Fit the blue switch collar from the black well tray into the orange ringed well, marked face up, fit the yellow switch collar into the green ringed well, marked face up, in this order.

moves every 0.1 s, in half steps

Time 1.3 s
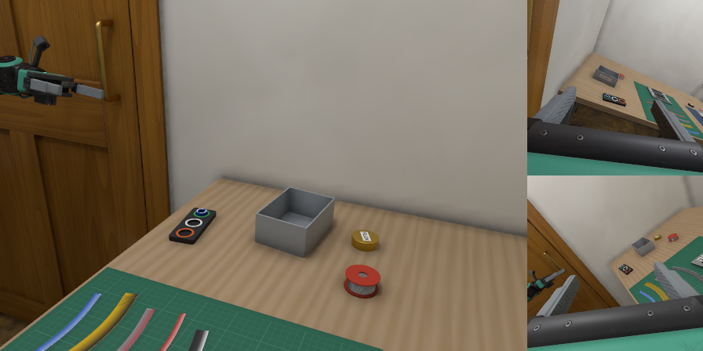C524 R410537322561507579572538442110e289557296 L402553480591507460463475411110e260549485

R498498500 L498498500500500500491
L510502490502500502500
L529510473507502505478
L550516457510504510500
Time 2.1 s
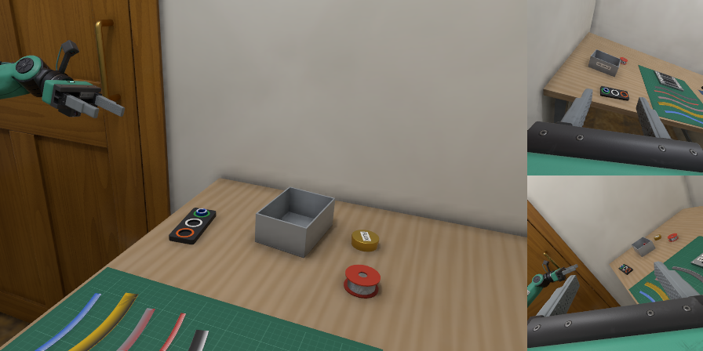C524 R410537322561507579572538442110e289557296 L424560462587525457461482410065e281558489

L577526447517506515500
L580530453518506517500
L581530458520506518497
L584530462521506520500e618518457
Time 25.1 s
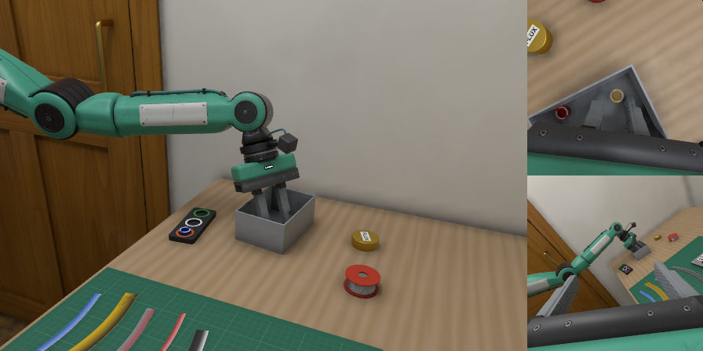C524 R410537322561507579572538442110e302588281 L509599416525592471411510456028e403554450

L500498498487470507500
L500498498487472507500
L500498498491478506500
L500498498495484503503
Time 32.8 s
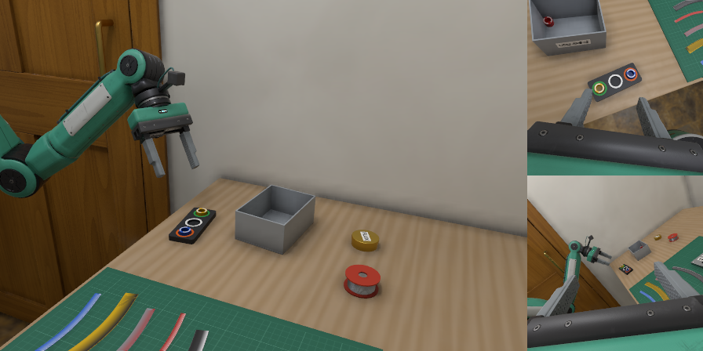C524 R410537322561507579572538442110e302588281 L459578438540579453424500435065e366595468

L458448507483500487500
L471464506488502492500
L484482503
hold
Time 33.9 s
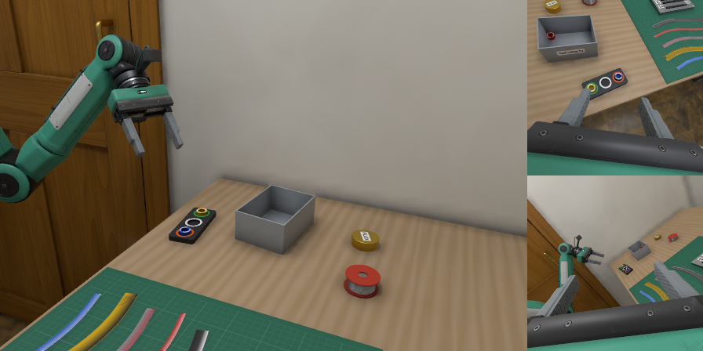C524 R410537322561507579572538442110e302588281 L453570439545572446424499435070e363597466

done
